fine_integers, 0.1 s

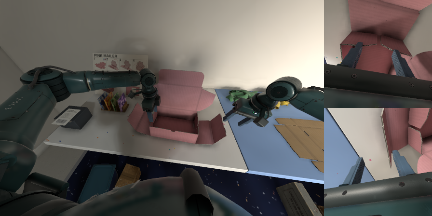R 498 -222 125, 19 22 -96, -1 98 22, 62. L 492 155 87, 1 -7 -100, 100 0 1, 65. Base. Head 13 42. Camera 110 18 496, 72 17 -67, 23 -97 0
49760,-22210,12503,237,29311,3260,6228,49249,15485,8677,21861,21782,-578,6526,0,0,0,2281,7336

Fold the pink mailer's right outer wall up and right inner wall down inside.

50494,-24936,9504,710,27543,5308,6228,48955,15579,7691,21904,21825,-577,6581,16,3,0,2281,7336
